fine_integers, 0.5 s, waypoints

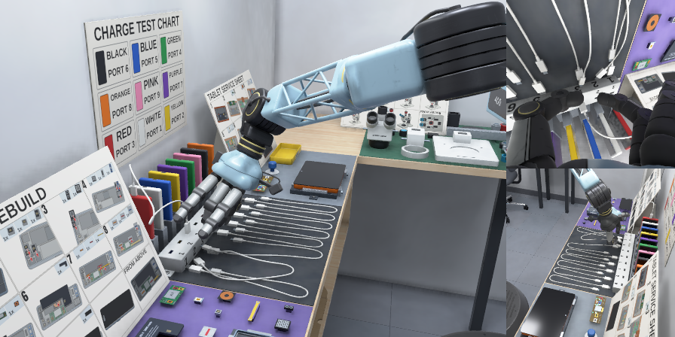R 798 105 70, 41 25 -88, 24 90 37, 21, tips 0 -23 158, 30 122 159, 0 21 160, -30 124 157. Base. Camera 639 1054 574, 7 -93 -36, -100 -8 1
79834,10493,6992,4454,26878,4614,2088,0,-2334,15812,3034,12221,15932,0,2084,16000,-3034,12436,15693,0,0,0

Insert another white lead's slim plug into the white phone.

80869,10736,3999,3471,29281,1546,2126,0,-2334,15832,3034,12406,15760,0,2104,16012,-3034,12467,15687,-3,0,0
